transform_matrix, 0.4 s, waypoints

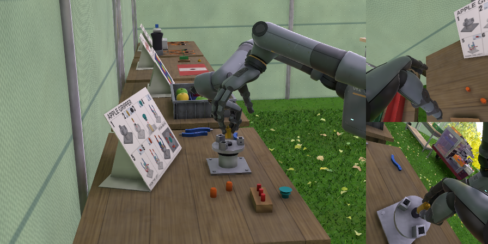R 474 -332 1002, -2 -2 -100, -98 -18 3, 15, tips 18 31 123, 25 63 125, 6 60 124, -14 42 56. L 609 -54 1157, 0 0 -100, -100 0 0, 96, tips 17 13 122, 29 -106 123, 6 -107 125, -18 -107 121. Base. Camera 1219 1041 1510, -36 -88 -29, -92 39 -2
right matrix: 0.180 -0.983 -0.025 0.474 -0.984 -0.180 -0.017 -0.332 0.012 0.027 -1.000 1.002; gripper: 0.015; thumb: 0.018 0.031 0.123; index: 0.025 0.063 0.125; middle: 0.006 0.060 0.124; ring: -0.014 0.042 0.056
left matrix: 0.000 -1.000 0.000 0.609 -1.000 0.000 0.001 -0.054 -0.001 0.000 -1.000 1.157; gripper: 0.096; thumb: 0.017 0.013 0.122; index: 0.029 -0.106 0.123; middle: 0.006 -0.107 0.125; ring: -0.018 -0.107 0.121
base: 0.000 0.000 0.000

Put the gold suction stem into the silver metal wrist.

right matrix: 0.180 -0.983 -0.018 0.474 -0.983 -0.180 -0.022 -0.332 0.019 0.022 -1.000 0.994; gripper: 0.000; thumb: 0.021 0.056 0.114; index: 0.024 0.048 0.120; middle: 0.006 0.048 0.119; ring: -0.013 0.042 0.057
left matrix: 0.000 -1.000 0.001 0.609 -1.000 0.000 0.002 -0.054 -0.002 -0.001 -1.000 1.157
